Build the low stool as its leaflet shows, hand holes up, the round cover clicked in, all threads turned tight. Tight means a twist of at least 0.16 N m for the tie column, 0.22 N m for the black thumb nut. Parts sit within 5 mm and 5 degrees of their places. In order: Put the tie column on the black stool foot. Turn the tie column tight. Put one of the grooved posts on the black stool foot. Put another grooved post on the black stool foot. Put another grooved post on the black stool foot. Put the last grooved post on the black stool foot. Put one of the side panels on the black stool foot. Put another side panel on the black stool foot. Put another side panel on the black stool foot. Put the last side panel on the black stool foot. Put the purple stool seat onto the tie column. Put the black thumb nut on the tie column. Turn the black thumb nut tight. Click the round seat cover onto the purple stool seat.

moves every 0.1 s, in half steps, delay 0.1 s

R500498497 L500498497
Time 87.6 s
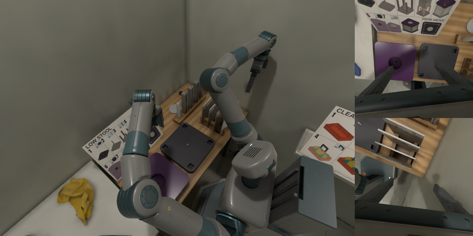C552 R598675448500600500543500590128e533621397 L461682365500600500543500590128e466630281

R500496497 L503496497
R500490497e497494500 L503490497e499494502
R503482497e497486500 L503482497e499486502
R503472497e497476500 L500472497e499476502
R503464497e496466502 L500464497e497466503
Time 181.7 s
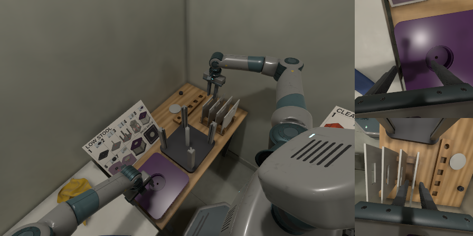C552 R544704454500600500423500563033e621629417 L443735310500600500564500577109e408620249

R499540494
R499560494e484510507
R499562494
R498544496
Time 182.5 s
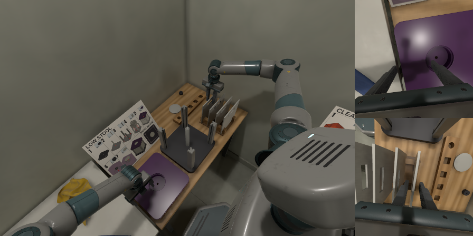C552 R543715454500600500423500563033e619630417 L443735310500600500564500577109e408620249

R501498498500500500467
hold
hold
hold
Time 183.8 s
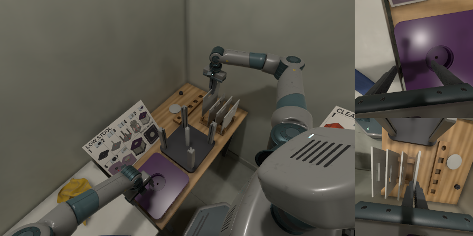C552 R543689454500600500423500563005e621625417 L443735310500600500564500577109e408620249

R494346491
R484350483e458468514
R460368466e443468519
R433392445e427472523
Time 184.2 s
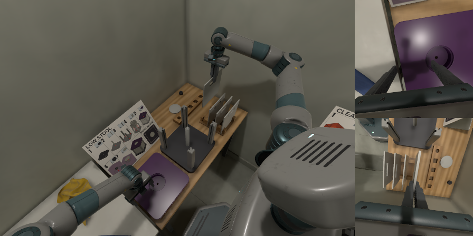C552 R542668453500600500423500563005e618622418 L443735310500600500564500577109e408620249

R405430425e417480524
R389460413e408482523
R384484407e407480520
R381492403e405474516
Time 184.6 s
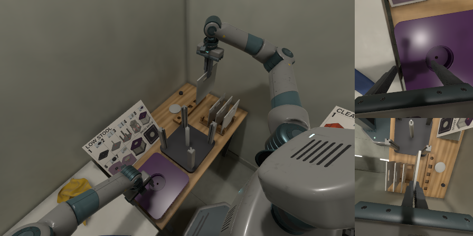C552 R529654444500600500423500563005e606618421 L443735310500600500564500577109e408620249

R381496403e405464512
R381496403e393466509
R380496405e389462504
R379496404e385460499
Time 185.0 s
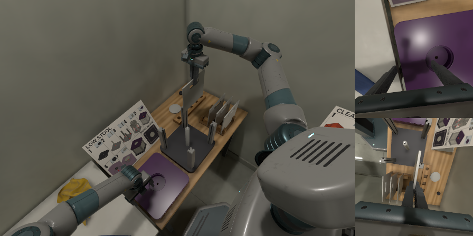C552 R508654427500600500423500563005e587612424 L443735310500600500564500577109e408620249

R382496406e385466495
R390496408e386472491
R408502424
R433508442
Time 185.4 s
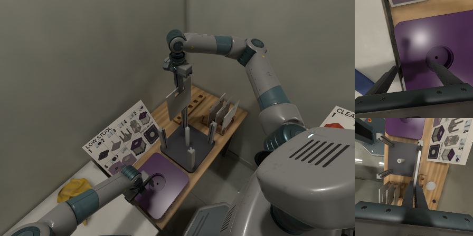C552 R491654414500600500423500563005e573607423 L443735310500600500564500577109e408620249

R461510464
hold
R495500492
hold
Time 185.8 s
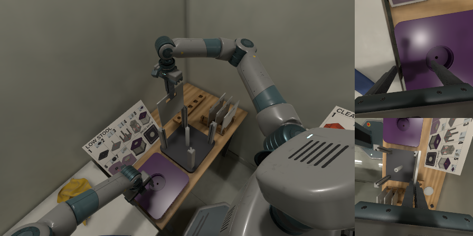C552 R482656406500600500423500563005e564607422 L443735310500600500564500577109e408620249

hold
R499500497
R501504498
R502508497
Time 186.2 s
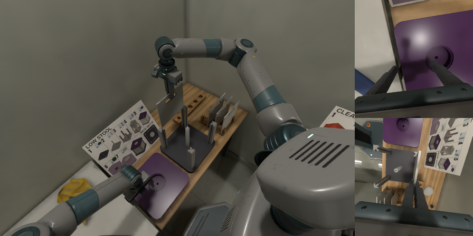C552 R482656406500600500423500563005e564607422 L443735310500600500564500577109e408620249

R502512497
R502512497
R502512497
R502512497
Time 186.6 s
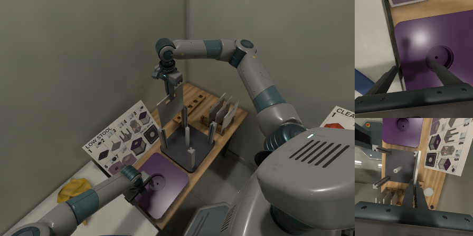C552 R482658406499600499423500563005e565608423 L443735310500600500564500577109e408620249

hold
R501510498
hold
hold
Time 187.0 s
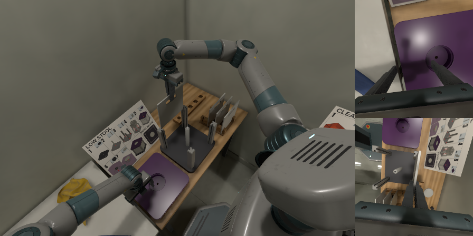C552 R482658406498600498423499563005e565608423 L443735310500600500564500577109e408620249

hold
R502500497
R502490497
R501482498
R501478498
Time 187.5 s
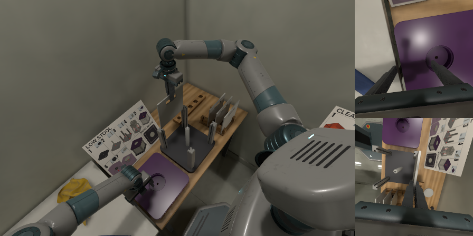C552 R482658406499600499423500563005e564608422 L443735310500600500564500577109e408620249

R500478496
hold
hold
hold
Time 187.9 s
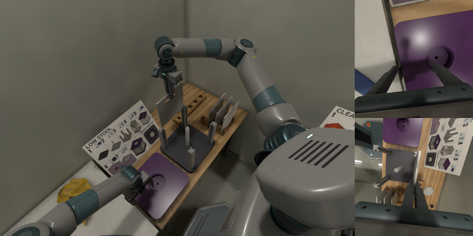C552 R482655406500600500423500563005e564607422 L443735310500600500564500577109e408620249

hold
R501504498501500498500
R502510497
R502514497
R502514497501500498500
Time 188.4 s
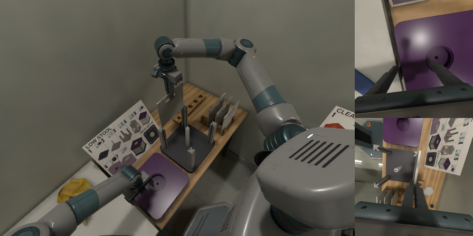C552 R482656406501600500423500563005e563607422 L443735310500600500564500577109e408620249

R501514498
R501514498
hold
hold
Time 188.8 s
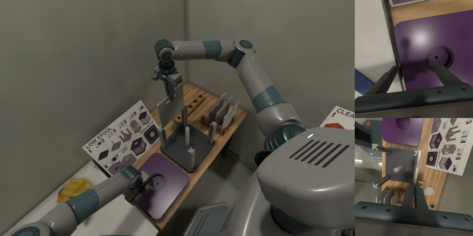C552 R482659407501600501423501563005e563608422 L443735310500600500564500577109e408620249

R500498496
hold
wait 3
R501496494
hold
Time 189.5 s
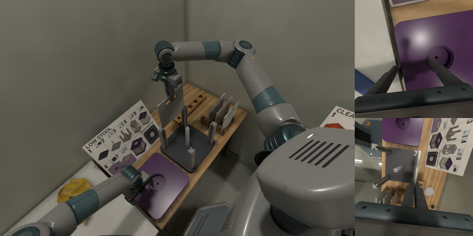C552 R482660406501600501423501563005e563608422 L443735310500600500564500577109e408620249

hold
hold
R502516497
R502540497
R501572498
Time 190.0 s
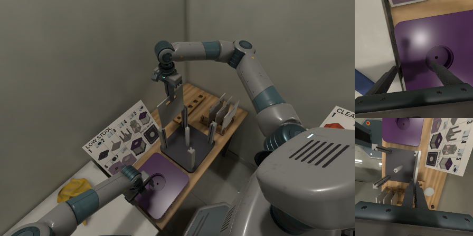C552 R482660406501600501423500563005e563609422 L443735310500600500564500577109e408620249

R501594498
R501610498
R502618497e502554504
R502622497e501554503
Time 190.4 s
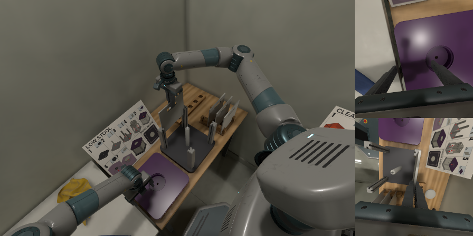C552 R482674406501600501423500563005e564615423 L443735310500600500564500577109e408620249

R502622497e497552501
R502620497
R502616497
R502598497
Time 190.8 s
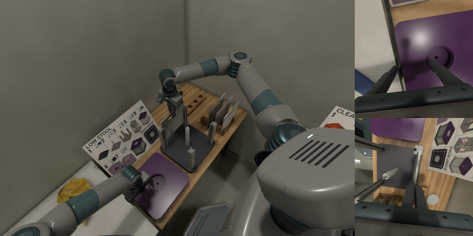C552 R482694406501600501423501563005e565624424 L443735310500600500564500577109e408620249

R502578497
R502546497
R502522497
hold
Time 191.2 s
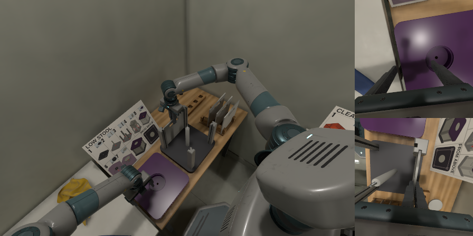C552 R482709406501600501422501563005e564631423 L443735310500600500564500577109e408620249

hold
hold
hold
R501502498501500498521
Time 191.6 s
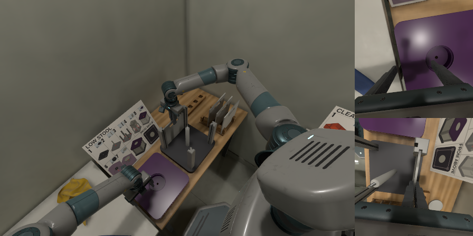C552 R482709406501600500422500563005e565631423 L443735310500600500564500577109e408620249

hold
hold
hold
R500484496
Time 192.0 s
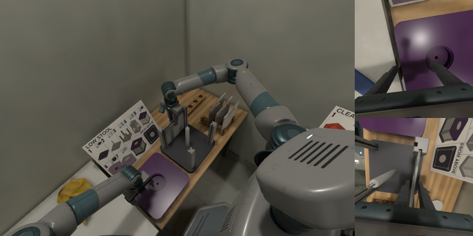C552 R482710406501600501423501563026e564632423 L443735310500600500564500577109e408620249

R500462496
R507432500
R519404507
R548406525
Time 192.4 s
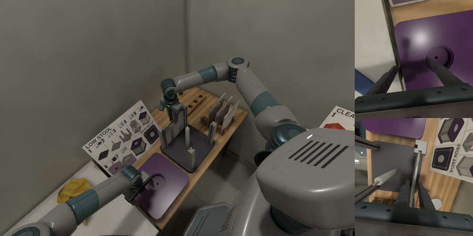C552 R483702407501600501422500563026e566628424 L443735310500600500564500577109e408620249

R586434544e591466509
R617468561500500500503
R637490571
R641496576
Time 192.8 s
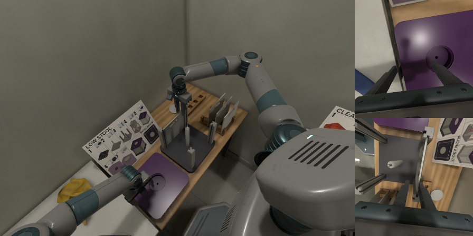C552 R496694414501600501422500563029e577624425 L443735310500600500564500577109e408620249

R642496574
R641496573500500500500
R641498573
R641498573
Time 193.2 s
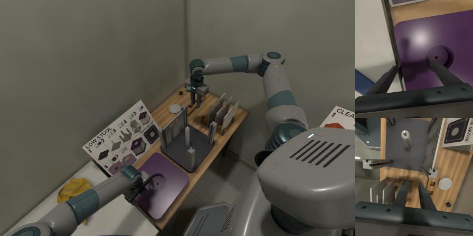C552 R521693428500600501422500563029e607624421 L443735310500600500564500577109e408620249

R641498573498502499500
R639504572498502499503
R634516569
R611534557500500500500
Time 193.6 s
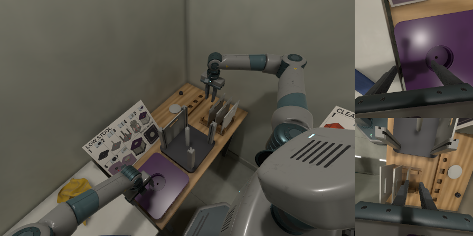C552 R544695440500600499423500564032e625624415 L443735310500600500564500577109e408620249

R577554538
R544554520
R519538507
hold
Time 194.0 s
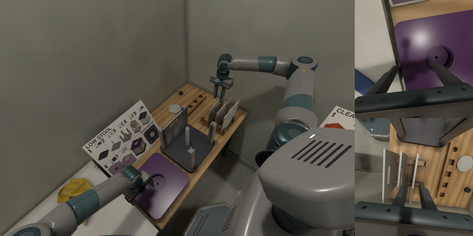C552 R553702446500600499423500563032e631625412 L443735310500600500564500577109e408620249

hold
hold
hold
R499518497
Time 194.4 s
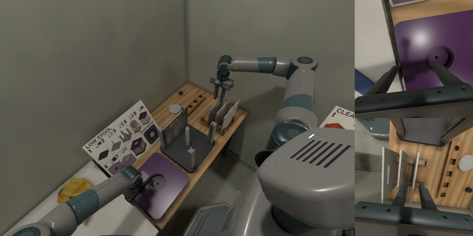C552 R554704446500600500423500563032e632625412 L443735310500600500564500577109e408620249

R499540497
R500560496
R500562496
R500544496
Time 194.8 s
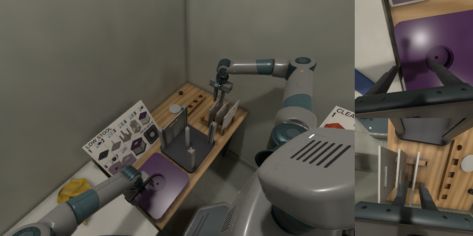C552 R554710446500600499423501563032e631626412 L443735310500600500564500577109e408620249

R499522497502500501468
R499506497
hold
hold
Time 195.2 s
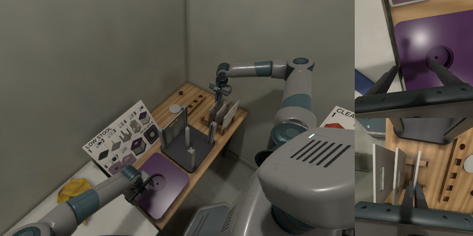C552 R554715446500600500423500563005e630626412 L443735310500600500564500577109e408620249

R499494497
R499474497
R499446497
R501404498
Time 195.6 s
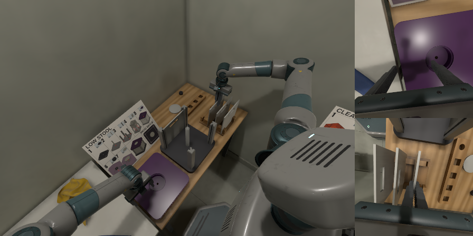C552 R553713446500600500423500563005e630626412 L443735310500600500564500577109e408620249

R500372496
R500350496
R500340496
R499334497
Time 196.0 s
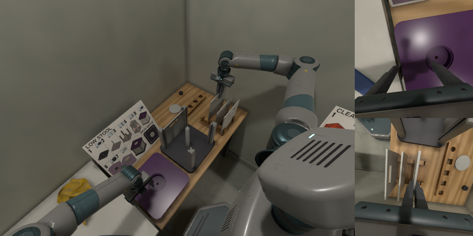C552 R554690446500600500423500563005e632623411 L443735310500600500564500577109e408620249

R498334496
R487338483500492500500e465474518 Le502502501
R472348466498482499500
R446378436500464500500e442470525
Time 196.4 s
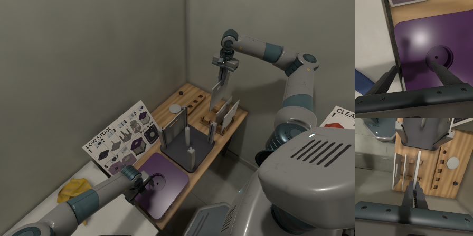C552 R552664444500600500421500561005e629620413 L443735310500600500564500577109e408620249

R422414409500448500500e430474530
R404452389500436500500e423472530
R396476379500430500500
R393490377500428500500
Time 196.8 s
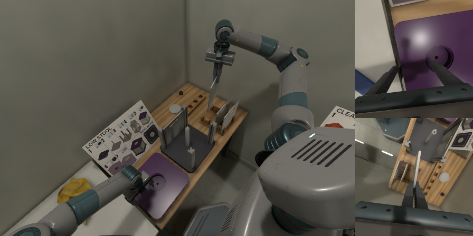C552 R540654431500600500407500537005e621617417 L443735310500600500564500577109e408620249

R392496374500428500500
R390498373497428501500
R389498372497428501500
R389498372497428501500e364478519
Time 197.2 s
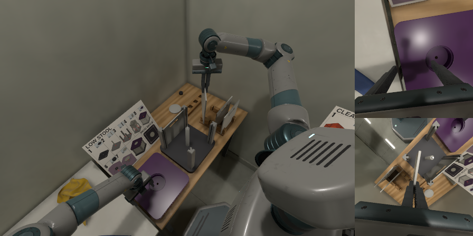C552 R523654411500600501400500498005e605613421 L443735310500600500564500577109e408620249

R389498372499426502500
R391498372499426502500
R391498372499428502500
R392498374499430502500e347468485
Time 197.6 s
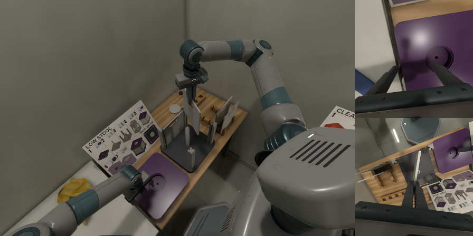C552 R505654391500600501409500458005e583610424 L443735310500600500564500577109e408620249

R398498380500432500500e355458476
R414504400500442500500e378466474
R436508421500456500500
R462508451499474502500
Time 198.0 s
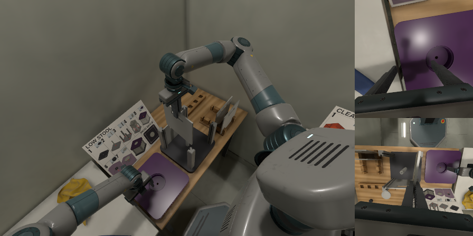C552 R489654373501600501431501428005e559604421 L443735310500600500564500577109e408620249

hold
hold
hold
R501498498
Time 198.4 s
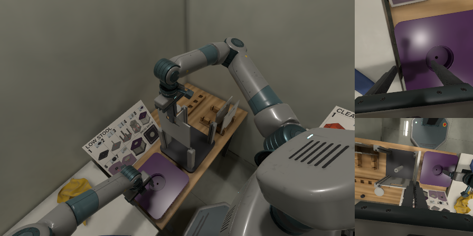C552 R486655369500600500437500423005e552604419 L443735310500600500564500577109e408620249

R499498497
hold
hold
R501498498
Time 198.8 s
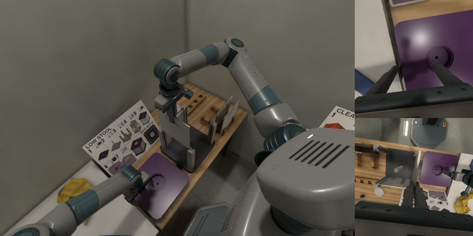C552 R485656369500600500437500423005e552604419 L443735310500600500564500577109e408620249

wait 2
R501502498
R501504498
R501508498
R501510498
R501514498
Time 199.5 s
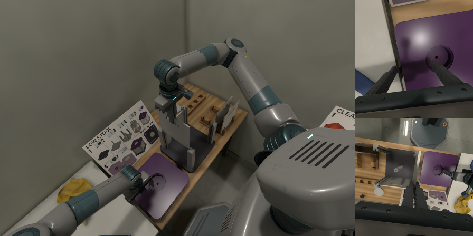C552 R485657369500600500437500423005e552605419 L443735310500600500564500577109e408620249

R501514498
hold
hold
hold
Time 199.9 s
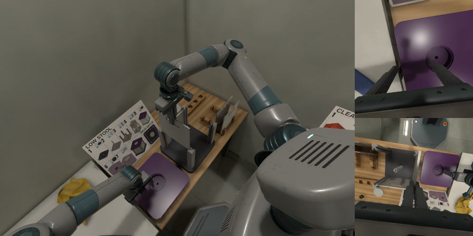C552 R485659369500600500437500423005e552606420 L443735310500600500564500577109e408620249

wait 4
R504498498
hold
hold
R502496497
hold
hold
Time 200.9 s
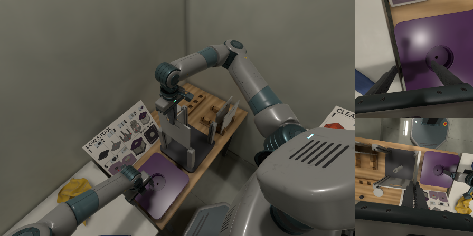C552 R486659369500600500436500423005e553606420 L443735310500600500564500577109e408620249

R499516497
R501540498
R501572498
R501594498
R502612497
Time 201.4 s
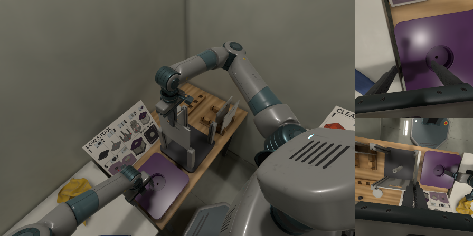C552 R485665369500600500436500423005e553609420 L443735310500600500564500577109e408620249

R502618497
R502622497e500568504
R502622497e500566500 Le500500500
R504622498e501568498
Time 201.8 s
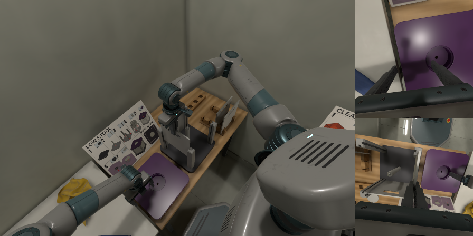C552 R485686369500600500437500423005e553623421 L443735310500600500564500577109e408620249

R503616499e501564498
R503600499
R502578497
R501546498
